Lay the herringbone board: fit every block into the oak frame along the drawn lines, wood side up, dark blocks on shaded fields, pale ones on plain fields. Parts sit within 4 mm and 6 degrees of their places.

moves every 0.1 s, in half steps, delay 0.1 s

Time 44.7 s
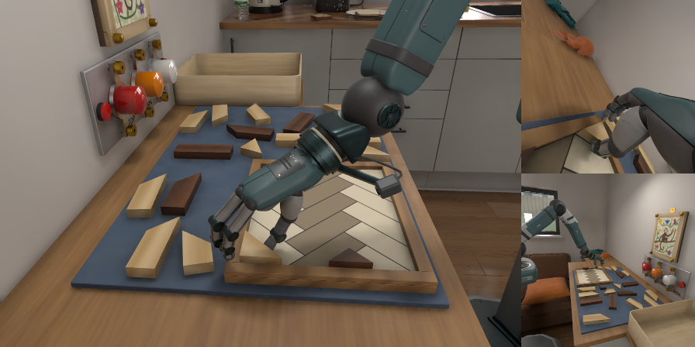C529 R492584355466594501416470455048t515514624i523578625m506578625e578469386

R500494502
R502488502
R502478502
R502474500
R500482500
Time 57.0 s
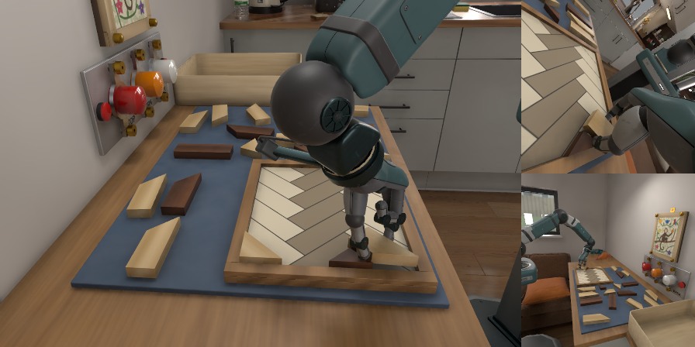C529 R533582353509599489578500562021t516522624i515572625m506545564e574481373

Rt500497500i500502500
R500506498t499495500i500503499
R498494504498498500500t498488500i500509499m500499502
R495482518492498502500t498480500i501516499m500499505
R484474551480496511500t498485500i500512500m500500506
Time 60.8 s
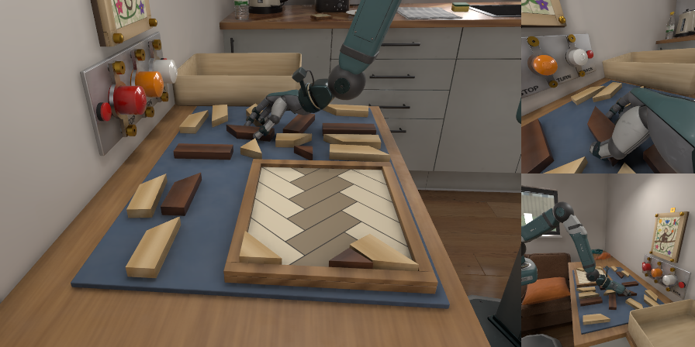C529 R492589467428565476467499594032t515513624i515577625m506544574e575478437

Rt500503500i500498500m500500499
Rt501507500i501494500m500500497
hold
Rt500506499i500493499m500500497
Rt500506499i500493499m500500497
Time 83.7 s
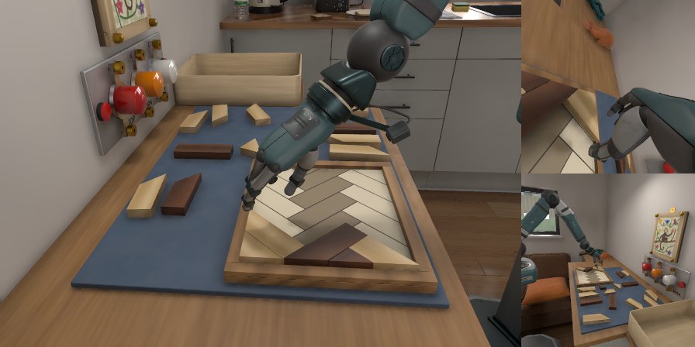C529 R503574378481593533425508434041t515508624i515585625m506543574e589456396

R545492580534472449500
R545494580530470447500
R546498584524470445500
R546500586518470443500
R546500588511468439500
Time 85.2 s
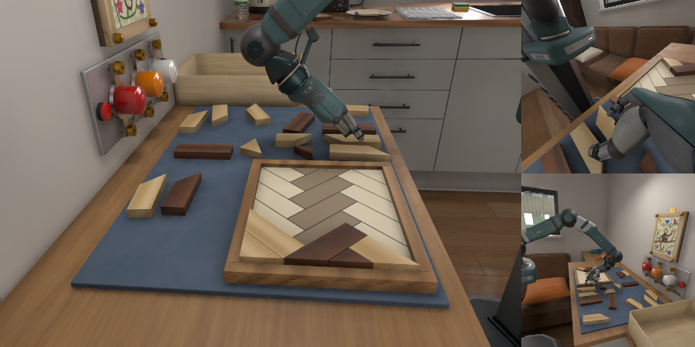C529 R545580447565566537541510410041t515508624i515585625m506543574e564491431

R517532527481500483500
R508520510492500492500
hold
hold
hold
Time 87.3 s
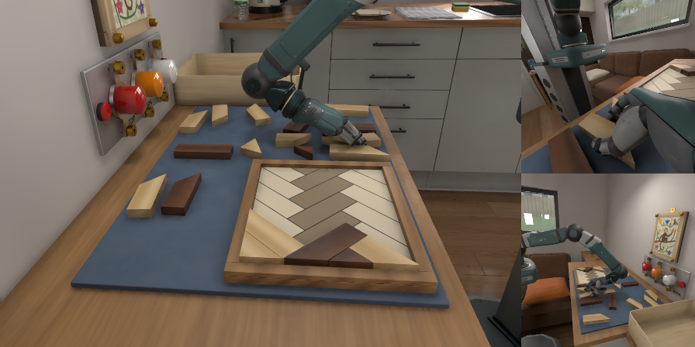C529 R547589450570564531542499409024t515519624i515572625m507543571e561502435

Rt500506500m500500497
Rt500507499i501493499m500500497
Rm500500497
hold
hold
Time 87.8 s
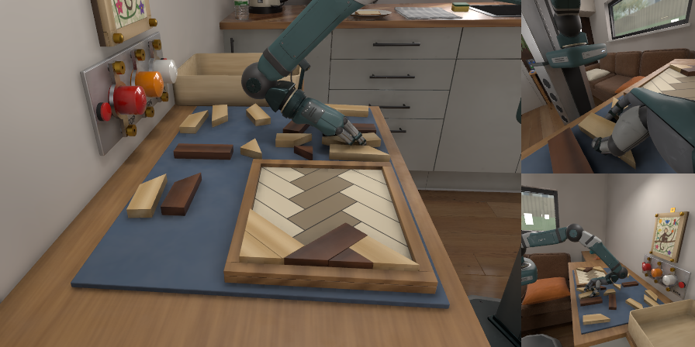C529 R547589450570564531542499409023t515519624i515572625m507544566e561502435

R502496500
R502492498502502500500
R500478496508502502500
R496466490514504505500
R489456480530512511500
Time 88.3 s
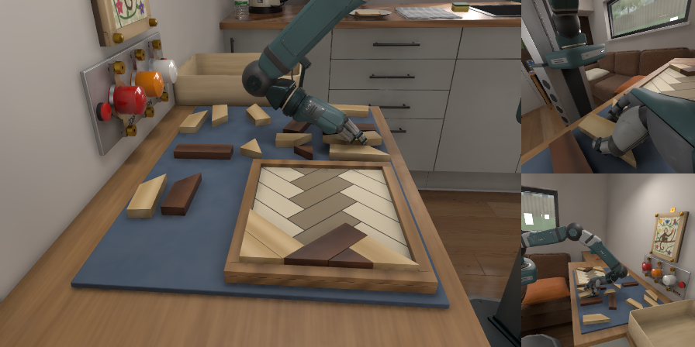C529 R547585450570564533541503409023t515519624i515572625m507544565e562497434

R487454473545520516500
R485458467551526522500
R483466465551530524500
R481472467549534526500
R481476471545538528500
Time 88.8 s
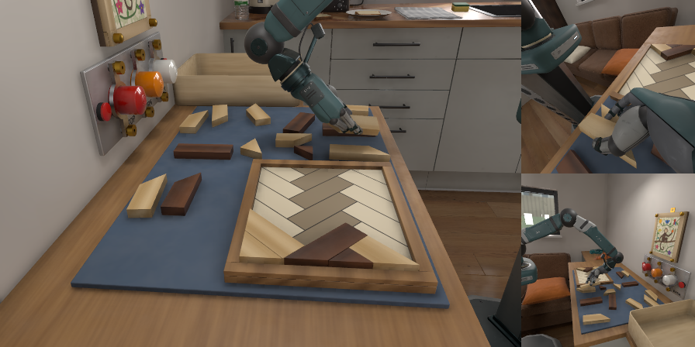C529 R542574440567559544512550414023t515519624i515572625m507544565e570478425

R481478471541542530500
R481480471537544532500
R483482473533546533500
R483484475529550533500
R483484475525552535500
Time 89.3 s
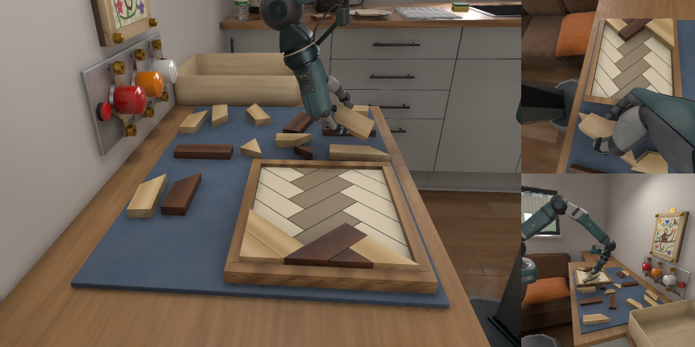C529 R537570432567564538468571438023t515520624i515572625m507544565e580464418

R483484473520552537500
R485484473516552537500
R485488475511552536500
R485494473508554538500
R487498473504554538500
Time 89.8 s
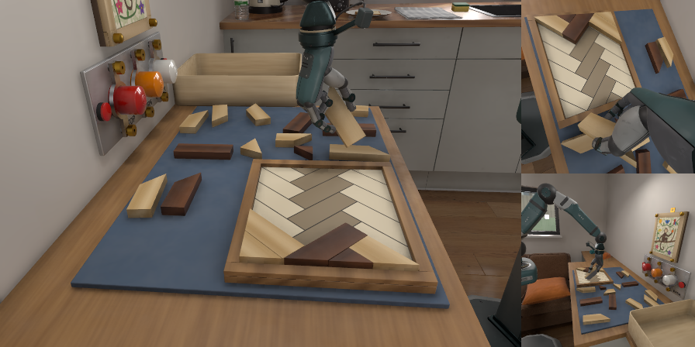C529 R531567423555582515420557481023t515520624i515572625m507544565e594453414

R489502472498552538500
R487508473494552540500
R487512471490552540500
R489512470486550541500
R491514472482548541500
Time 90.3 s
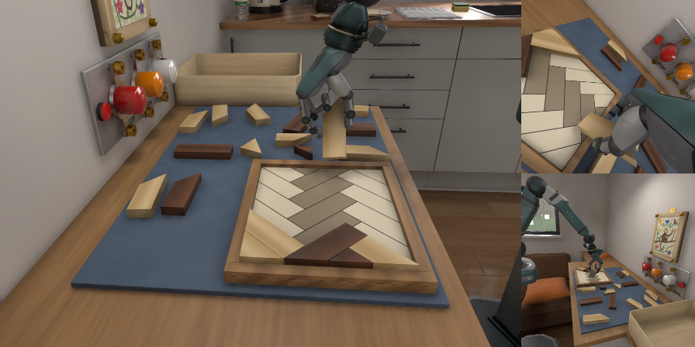C529 R527569416527596492406528518023t515520624i515572625m507544565e603448411

R491514472478546543500
R491518470474544543500t502506499m500501499
R491522470470542541500
R489528472466540541500
R489532472462536542500
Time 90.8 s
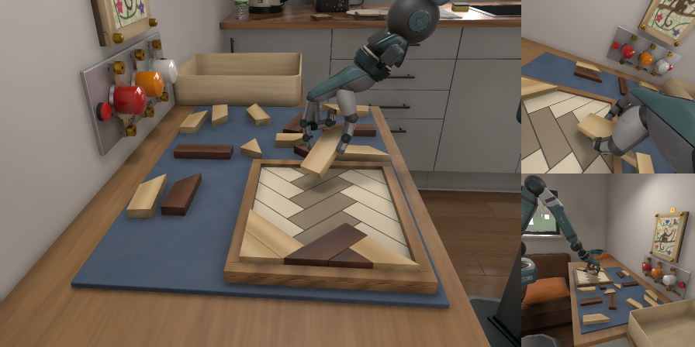C529 R523574407482593467415502552024t516520624i515572625m507544564e600450409

R489538470460532540500
R489542472460526538500
R491542480469518529500
R496536488481510517500
R498518494498500502500
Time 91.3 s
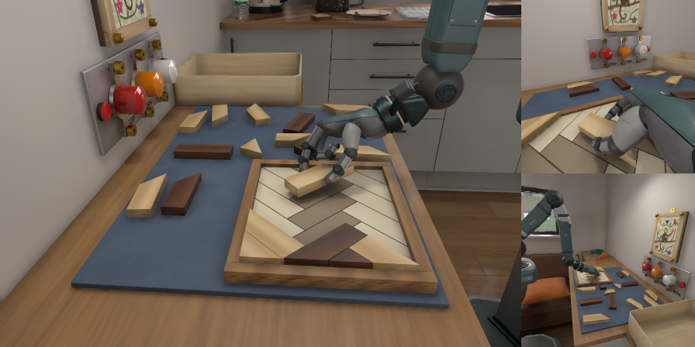C529 R519585400446566448430499572024t516520624i515572625m507545564e578465408

R496504496513490487500
R494496496527480477500
R492494496537470470500
R492494496541464470500
R494494496539462474500t499506499
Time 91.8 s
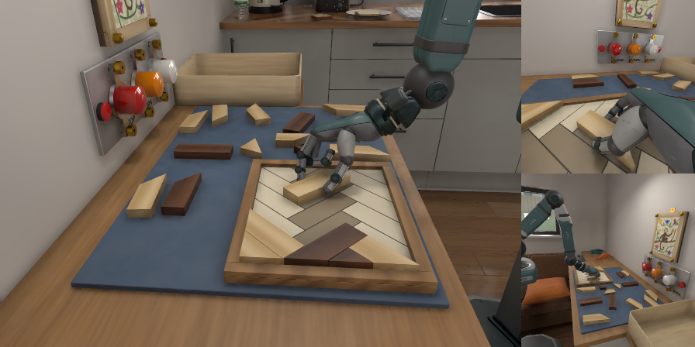C529 R519586400470586459417497555024t517519624i515572625m507545564e586458407

R494494494539458478500
R494496494537456484500
R496496494538454488500
R496496492536454491500
R498498492536452495500
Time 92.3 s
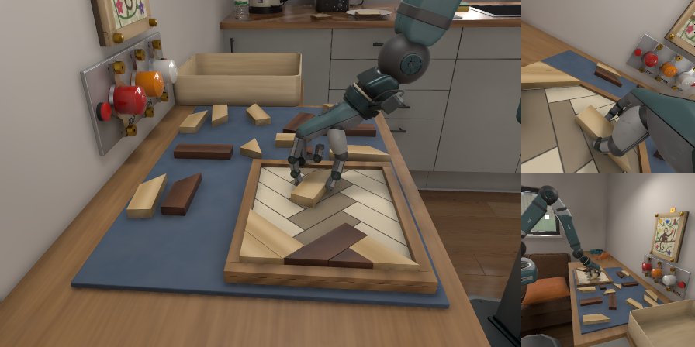C529 R518585399493598483402497521023t515520624i515571625m507545564e590455406

R500500492536452496500
R500500492534452501500
R502500492534452505500
R504502494534452509500
R504502494534452511500
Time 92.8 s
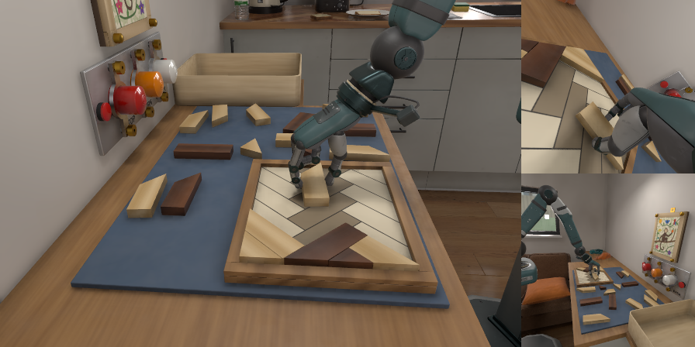C529 R518585399492598517404497471023t515520624i515571625m507545564e590455404

R504504494535456513500
R504504494531460515500
R506504496527468515500
R504502498521476513500
R502498498510488508500
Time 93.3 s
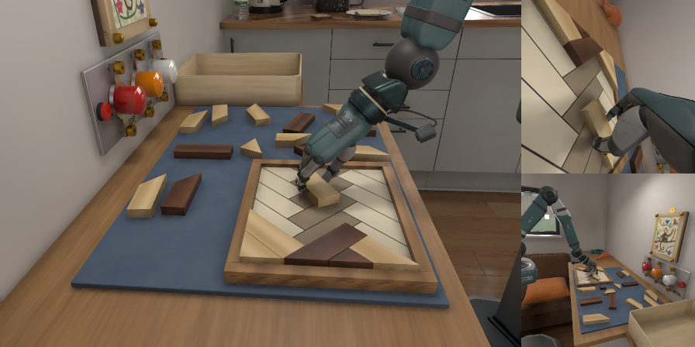C529 R519585398473589536418498442023t516520624i515571625m507545564e589456402

R500492498
R500480498498502498500
R502470498494506494500
R502468494483518485500
R501470488471532477500
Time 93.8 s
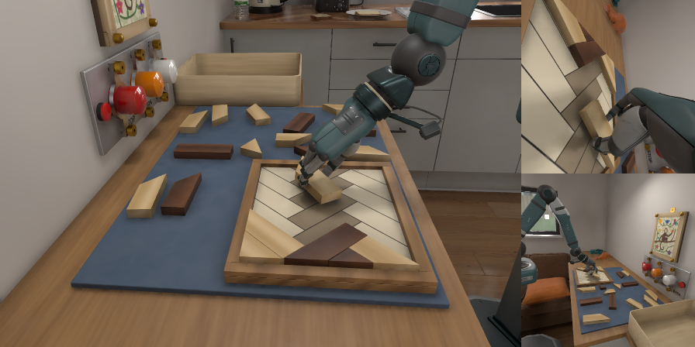C529 R519581398474590535418499442023t515520624i515571625m507545564e594453403

R501474484467542471500
R503480484467546469500
R505484486469548469500
R505486486471550469500
R505490484475550471500
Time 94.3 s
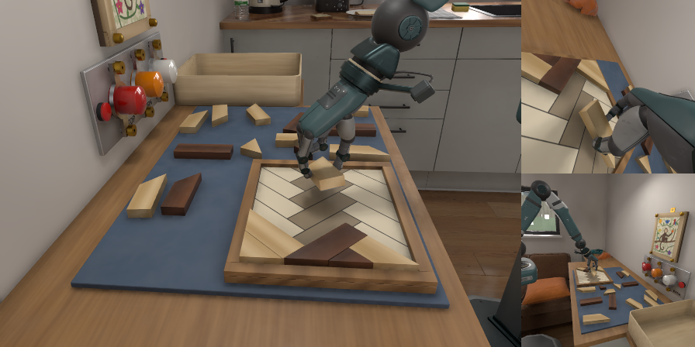C529 R522575392512599507402513483023t515520624i515571625m507545564e598451403

R505494484477552471500
R507496486479552471500
R507498486483554471500
R509498484485556471500
R509500484489556470500
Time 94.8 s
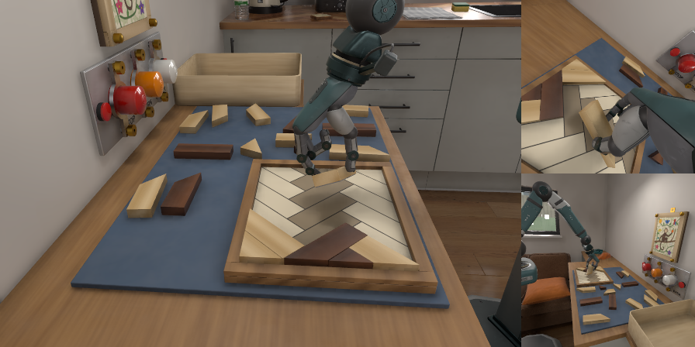C529 R525574387534591477412539526023t515520624i515571625m507545564e595452402

R509500484491556470500
R509500484495556470500
R511500482499558472500
R513502481501558472500
R513502481505556472500
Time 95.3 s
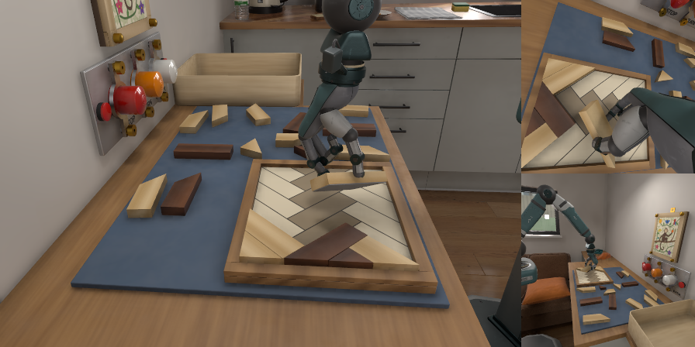C529 R528574381538580453449560562023t515520624i515571625m507545564e591455400

R513502479509556472500
R513500477513556471500
R515500477517556471500
R515500477521554473500
R513502479523550477500
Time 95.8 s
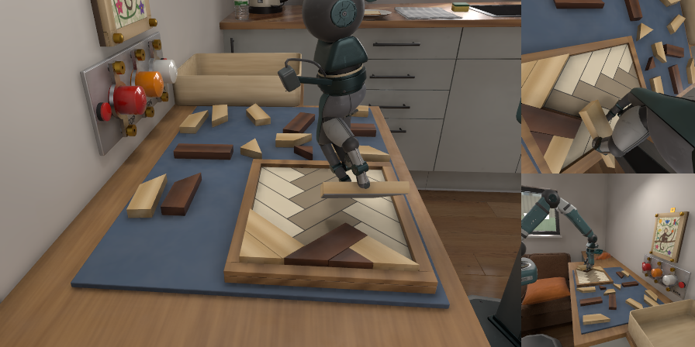C529 R531574376532577445498558581023t515520624i515571625m507545564e585460395

R507500488515532485500
R504500496
hold
hold
hold
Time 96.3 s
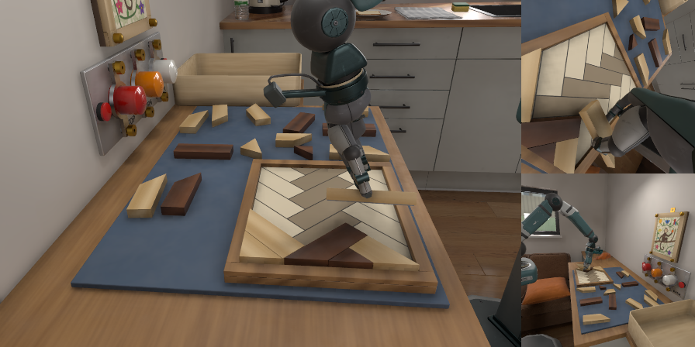C529 R533574373529580447519550585023t515520624i515571625m507545564e583462393

hold
R498500502
hold
R500500502
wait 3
R505498488514520489500
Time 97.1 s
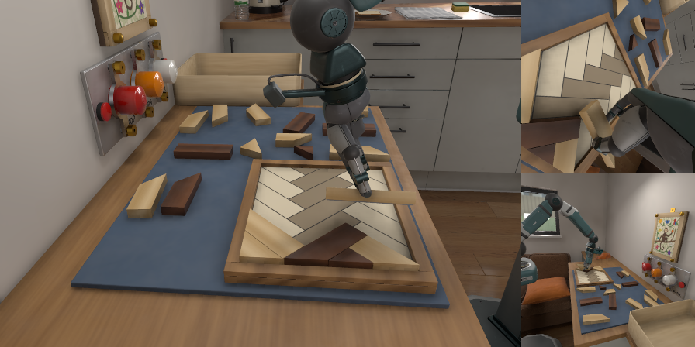C529 R532574374529580447519550585023t515520624i515571625m507545564e583462394

R513498477529540481500
R515502469537548478500
R515504471541546480500
R513506473543544482500
R511510474543538484500
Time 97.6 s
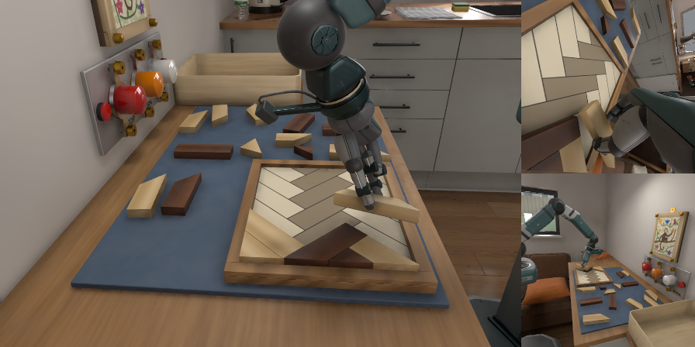C529 R536575368525589462555519581023t515520624i515571625m507545564e577470385

R509516480536528489500
R505518488524518493500
R502512496512508498500
hold
R500500502
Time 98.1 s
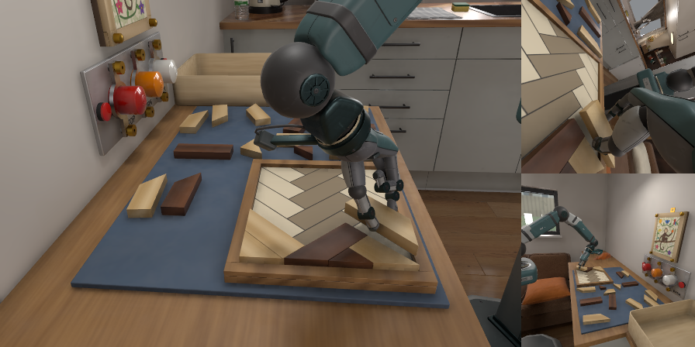C529 R537578364526594479570496571023t515520624i515571625m507545564e573477380

hold
hold
hold
hold
R502500502496498504500
R502500504492496508500
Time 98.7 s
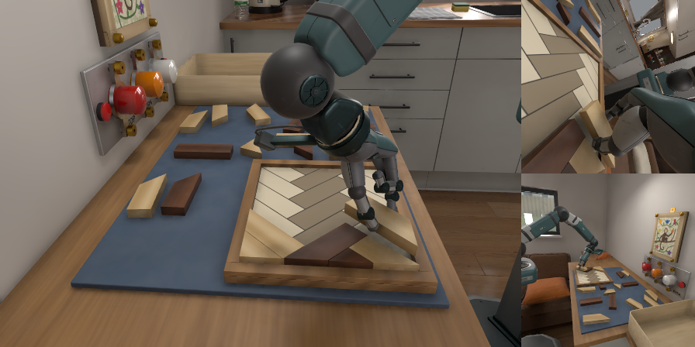C529 R537579364525594478570498572023t515520624i515571625m507545564e574476380

R502500506490494508500
R502502506490494508500
hold
R500504500
R500510500
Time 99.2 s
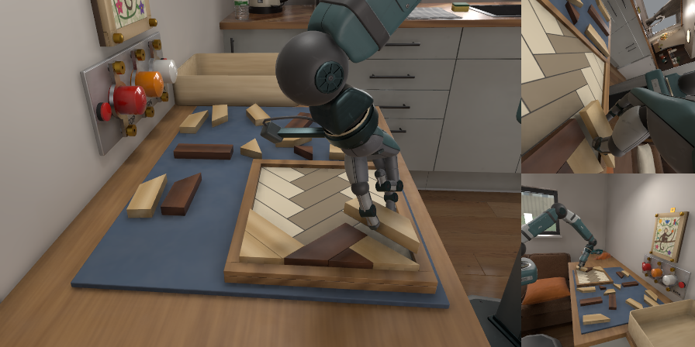C529 R538580365521594473567507574023t515520624i515571625m507545564e576473382

R500512500
R500512500
R500512500
R500512500
R500508498
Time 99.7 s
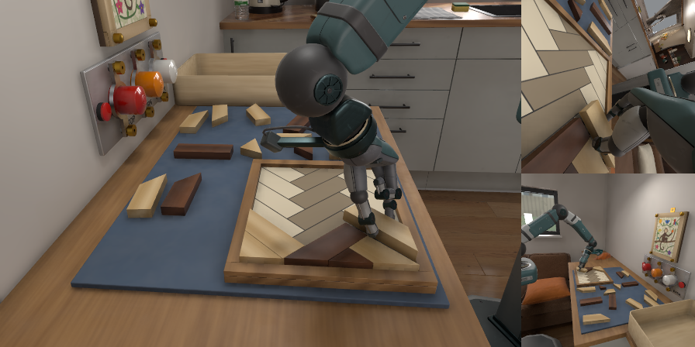C529 R538583365521594473567506574023t515520624i515571625m507545564e575474381

R500504496
R502502494500498502500
R502502494500500502500
R500502494502502500500
R500502496502502500500
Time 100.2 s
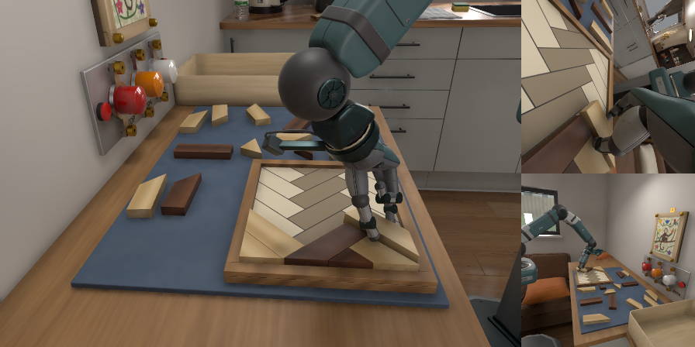C529 R538583364520594473567507574022t515520624i515571625m507545564e575475381

hold
hold
hold
hold
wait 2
R500502494
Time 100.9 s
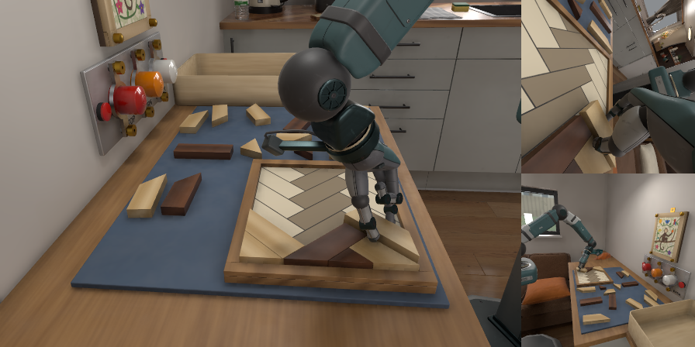C529 R538583364520594474567507574023t515520624i515571625m507545564e575475381

R500502492t500502500i500497500
R502502494500498498500t500499500i500501500
R500500496t500496500i500502500
R496490502498500502500t500494500i500504500
R491476512494500506500t500486500i500514499m500499503
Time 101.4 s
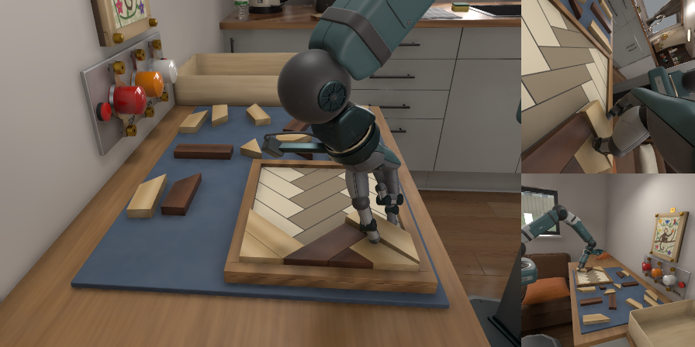C529 R537582363520594473567507574027t515518624i515574626m507545564e575474381

R472470539483498517500i500514500m500500506
R449472566471494529500i500509500m500500506
R434476589466488541500i500503500m500500506
R426480597468484551500
R420484599476480557500m500500503
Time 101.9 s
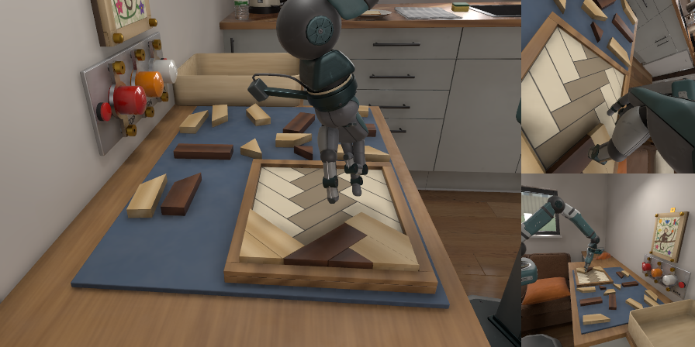C529 R520575384492586449549548573045t515506624i515587625m507544573e582462396

R418488598484478559500t500500501
R418490596493474560500
R418492596503472560500
R418496598510472560500
R418502598516472559500
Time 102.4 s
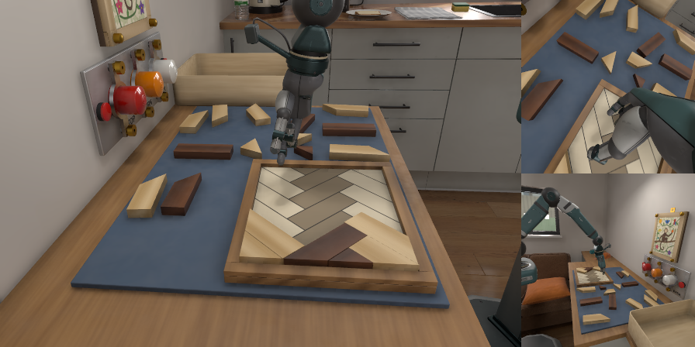C529 R499572406465574443504562578045t515505625i515588625m507544574e586458409

R422510597524472557500
R422518595530474555500
R422526593536476553500
R424530591540478548500
R431534585542482544500
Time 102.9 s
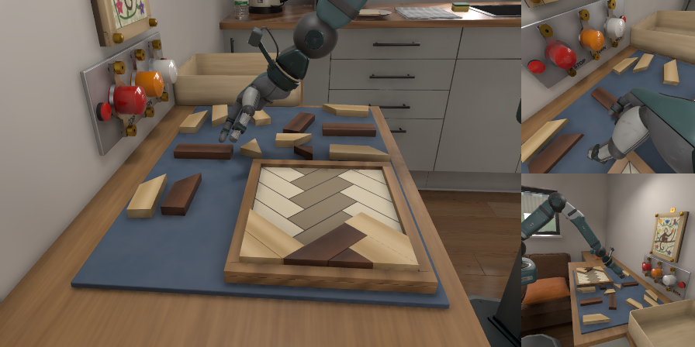C529 R477577431445568452460529587045t515506625i515588625m507544574e577468419

R437536577540486540500
R456536554529492529500
R475532531519496517500
R491520514
hold
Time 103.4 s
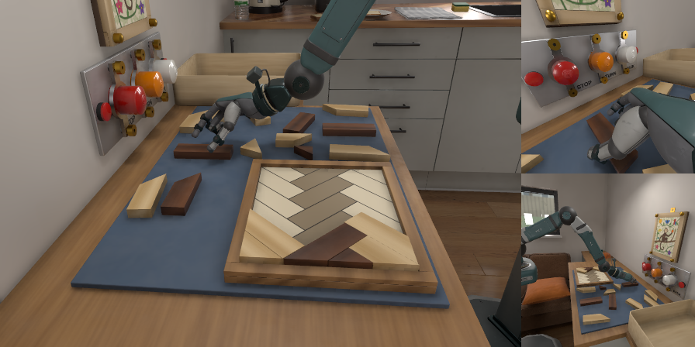C529 R467585443433564463450499587045t515506625i515588625m507544574e567482426

hold
hold
hold
R500510502t500502500i500495500
R500518504
R500520504t500503500i500495500
